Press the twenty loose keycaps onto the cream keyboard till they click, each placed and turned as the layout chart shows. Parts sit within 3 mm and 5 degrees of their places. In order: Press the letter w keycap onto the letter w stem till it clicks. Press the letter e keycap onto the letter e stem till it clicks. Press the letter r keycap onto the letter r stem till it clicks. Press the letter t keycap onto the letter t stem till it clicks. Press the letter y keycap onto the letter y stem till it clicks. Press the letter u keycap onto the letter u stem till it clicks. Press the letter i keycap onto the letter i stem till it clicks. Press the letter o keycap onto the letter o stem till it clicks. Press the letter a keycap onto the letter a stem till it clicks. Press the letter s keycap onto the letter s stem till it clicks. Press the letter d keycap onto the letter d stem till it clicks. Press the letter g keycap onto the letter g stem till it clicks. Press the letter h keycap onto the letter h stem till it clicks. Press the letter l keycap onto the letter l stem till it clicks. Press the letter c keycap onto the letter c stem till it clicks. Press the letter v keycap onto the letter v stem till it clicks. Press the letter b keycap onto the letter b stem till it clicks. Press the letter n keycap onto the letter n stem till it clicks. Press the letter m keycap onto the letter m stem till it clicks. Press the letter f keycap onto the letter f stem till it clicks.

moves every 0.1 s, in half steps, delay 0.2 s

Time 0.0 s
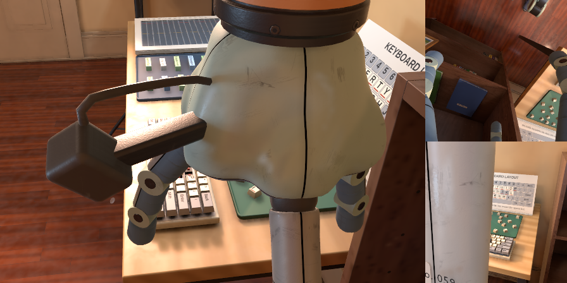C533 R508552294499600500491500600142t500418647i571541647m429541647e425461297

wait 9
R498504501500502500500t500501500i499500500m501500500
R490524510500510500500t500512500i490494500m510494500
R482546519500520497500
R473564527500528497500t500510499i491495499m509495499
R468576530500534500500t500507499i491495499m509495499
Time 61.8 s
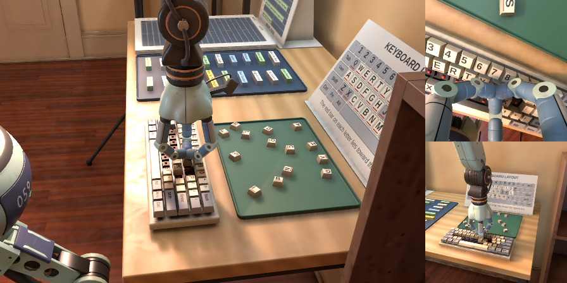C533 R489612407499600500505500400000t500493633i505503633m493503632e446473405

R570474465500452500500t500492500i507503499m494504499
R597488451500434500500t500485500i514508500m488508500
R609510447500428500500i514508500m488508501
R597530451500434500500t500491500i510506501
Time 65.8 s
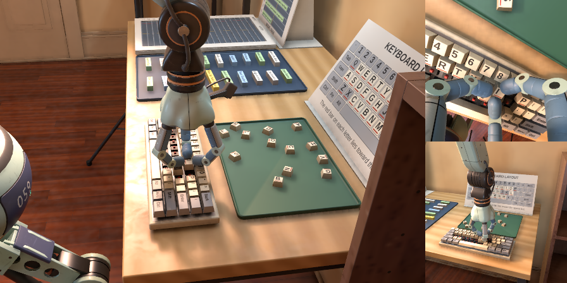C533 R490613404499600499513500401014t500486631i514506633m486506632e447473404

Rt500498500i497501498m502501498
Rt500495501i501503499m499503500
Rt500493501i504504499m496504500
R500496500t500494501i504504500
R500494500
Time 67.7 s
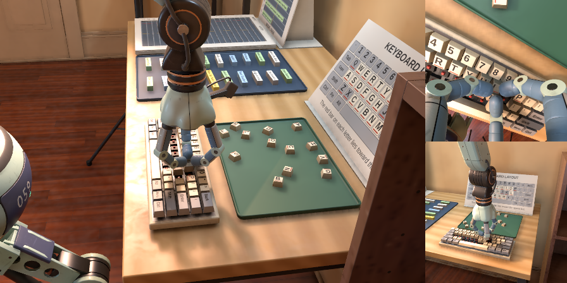C533 R490612402499600500513500401008t500488632i511506633m490506633e446473403

R500510500t500504500i496498500m505498500
R500510500t500505500i496498500
R499516498t500502499i496498498m504498498
R499522498501500502500t500505496i493496494m508496494
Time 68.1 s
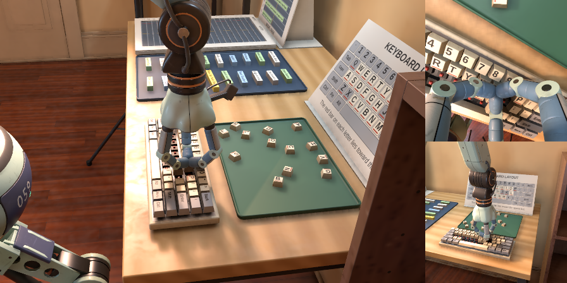C533 R490613402499600499513500401000t500492633i507504633m494504633e447474403

R499526498t500508495i489494492m511494492
hold
R498518501t500507497i490495495m509495495
R498504501
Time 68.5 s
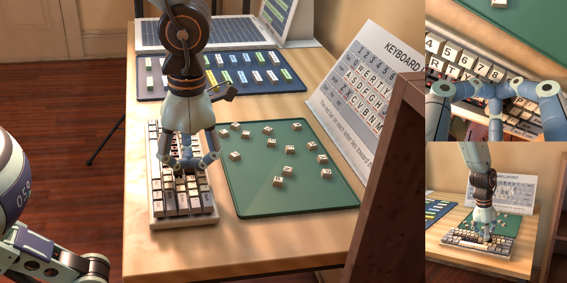C533 R490613402499600500513500401000t500492632i507504632m494503632e448474403

R497488500
R499486498
R500492500
hold
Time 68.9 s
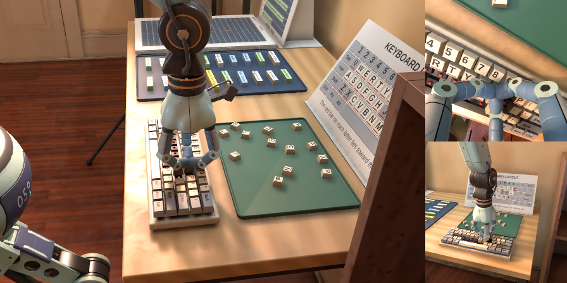C533 R490613402499600500513500401000t500493632i506503632m494503632e447473403

Rm510495493
hold
hold
R508482507500492500500t500506496i492495494m509495494
R522464515500480500500t500499498i498499497m502499497
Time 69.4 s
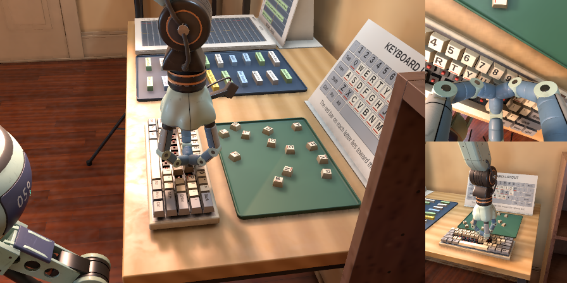C533 R490612402499600500513500401000t500493632i506503632m495503632e447473403

R547466534500456500500t500489500i509505500m491505500
R572478553500434500500t500484501i514508500m485508500
R585490563500422500500t500487501m487508501
R588498563502418499500i508505501
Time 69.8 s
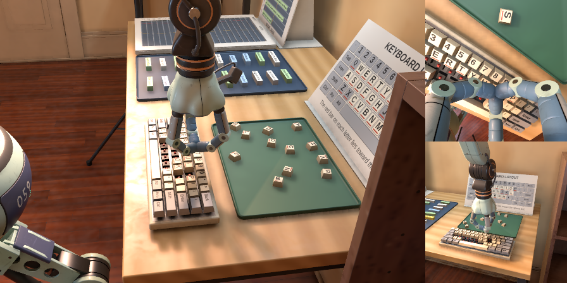C533 R495606406499600500530500405002t500490632i508504632m493504631e445472404

R588506563502418499500i503502501m497502501
R585514563500420500500
R579526558500426500500
R567536549502438499500
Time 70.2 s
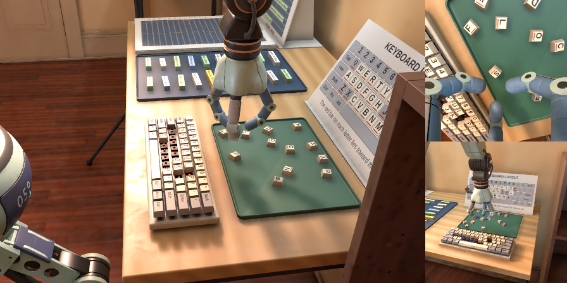C533 R514605419499600500579501438029t500477633i520511633m481511632e455479410

R539540530502462499500
R513538510
R500524500
R500508500500500497500
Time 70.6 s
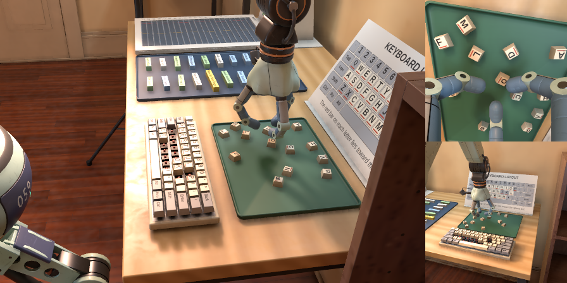C533 R527611429498600499597502477030t500477633i520511633m480511633e465491415

hold
hold
R499512498t500506500i495498500m504498500
R499522498500502500500
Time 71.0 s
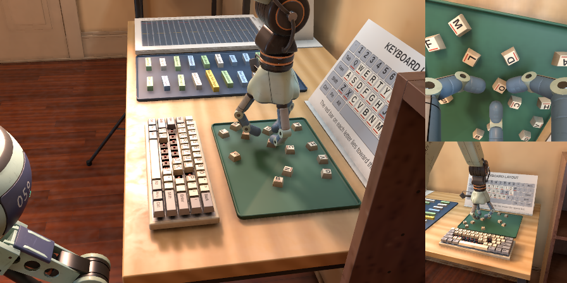C533 R528616430499600500598501480030t500477633i520511633m480511633e467492416

R500516500t500506500i495497500m504498500
R500504500t500504500i495497500m504497500
Rt500501500i499499500m502499500
Rt500501499i496498498m503498498
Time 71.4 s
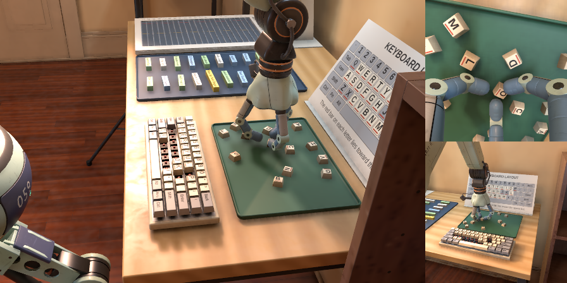C533 R528618429499600499598501479022t500482633i516509633m483510633e468494416

Rt500501498i496498497m504498497
Rt500502498i495498497
hold
Rt500501500
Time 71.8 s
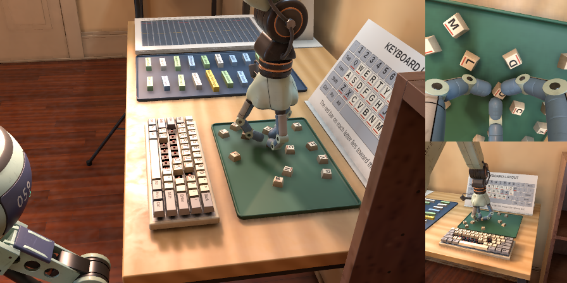C533 R528619429499600500598501479016t500485632i514507633m485507632e468494416

Rm505499498
hold
hold
R500494500
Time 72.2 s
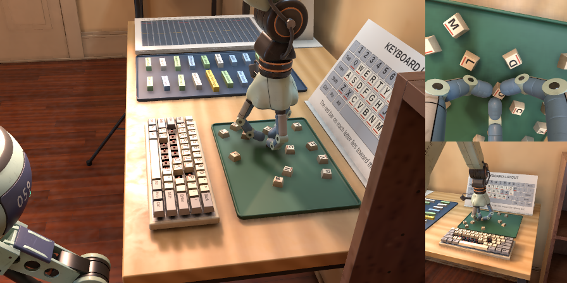C533 R528619429499600500598501479014t500486631i514506633m485507632e468494416

R499486498
R492468493501498502500
R480452485501494502500
R455448462500488500500
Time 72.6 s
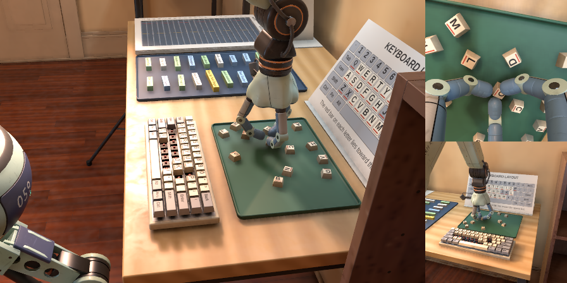C533 R528617429499600500598501479014t500486631i514506633m485507632e467493416

R430458441500482500500
R417470431500478500500
R414484427498476501500
R413496429498476501500
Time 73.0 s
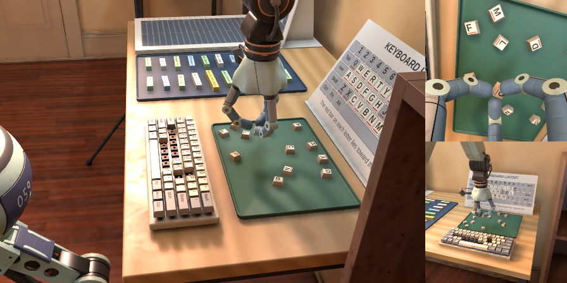C533 R519607422499600500599501487014t500486631i514506633m485507632e458482411

R414504430498476501500
R418514432500476503500
R426522439500480503500
R453524460500488500500
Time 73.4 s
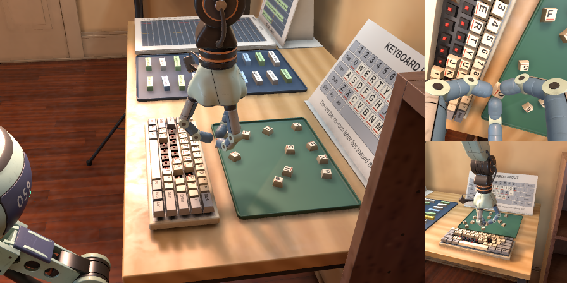C533 R500605406500600500600500505014t500486631i514506633m485507632e446473405

R479524483500494500500
R493524495
R499518498
R500510500
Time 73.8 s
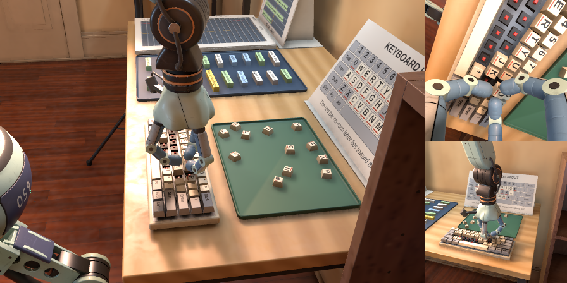C533 R489610398500600501599500516014t500486631i514506633m485507632e445472401

R500504500
hold
hold
hold
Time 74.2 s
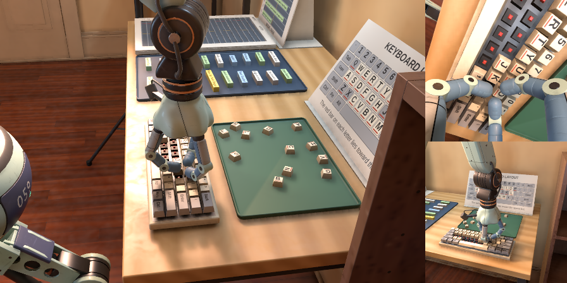C533 R489612397499600501599501516014t500486631i514506633m485507633e447473401

Rt500499500i496499498m504500498
R501500502t500497501i500501499m501501499
Rt500494502i503503500m498503500
Rt500494501i505504500m497504500
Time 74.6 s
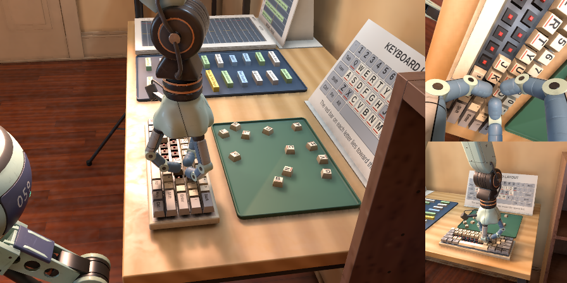C533 R489613397499600501599501516015t500486631i514506633m485507633e447473401

R500496500m496503501
R500492500
Rt500499500m499500500
hold
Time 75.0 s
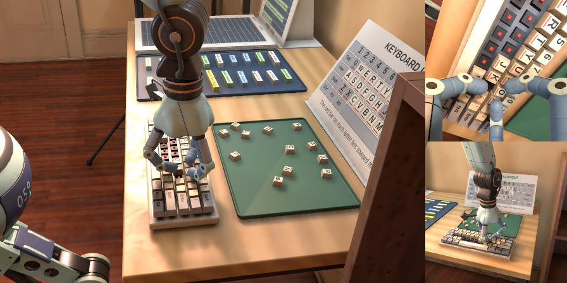C533 R489612398499600501599501516025t500479632i518510632m482511633e447473401

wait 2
R503500500t500505500i496498500m505498500
R504500499
R507500499t500505500i496498500m504497500
R507500499t500504500i495498500m504497500
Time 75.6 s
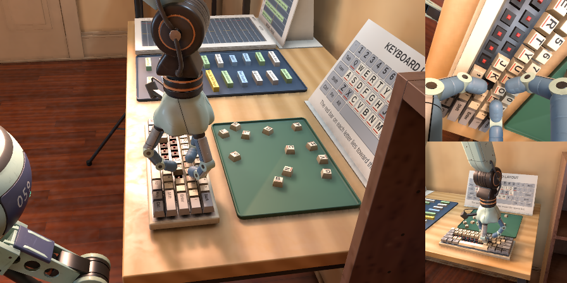C533 R489612398499600501599501516025t500480632i518510633m482510633e446473401

R506500501t500503500i496498500m504497500
Rt500504500i496498500m505498500
Rt500504500i496497500m505497500
R500502500t500504500i496497500m505497500
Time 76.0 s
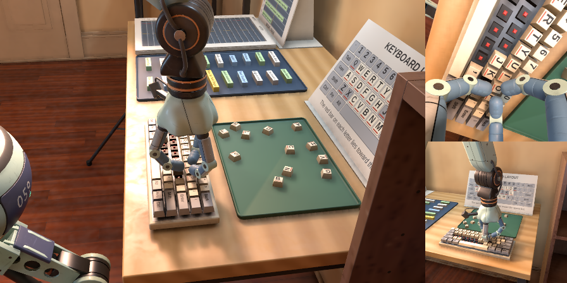C533 R490612397499600501599501516014t500485632i513508633m487507633e447473401

R502506499t500504500i496497500m505497500
R502508499t500504500i495498499m504497499
R500506500t500505500i495498499m503498499
Rt500501500i498499499
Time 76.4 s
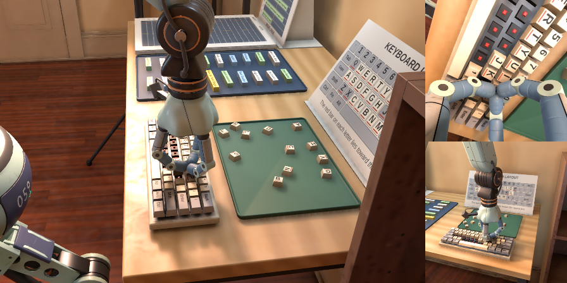C533 R490612397499600501599501516003t500490632i509505633m493504633e447474401

R500502500498508501500t500503497i495497496m506497496
R500504500498516501500t500506495i491495493m510494493
R500504500500520500500t500508495i489494492m511494492
R498502501500518500500m511494492
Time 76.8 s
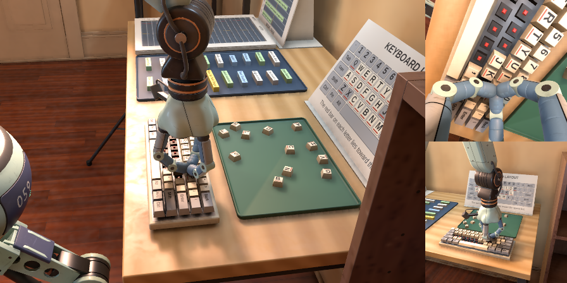C533 R491612397499600500599501515000t500492633i507504633m494504634e448474401

R498496501500512500500i490495493
R502490499t500506496
R505488491
R510488484
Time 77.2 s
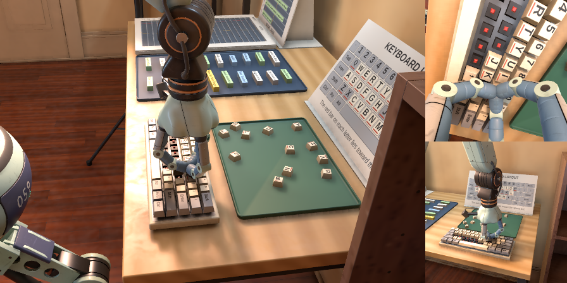C533 R490613397499600500600501502000t500493632i506503633m495503633e447474401

R508494488t500505497i493496495m508495494
R503498495t500501499i497498498m504498497
Ri498498498
Rt500501499m504499497
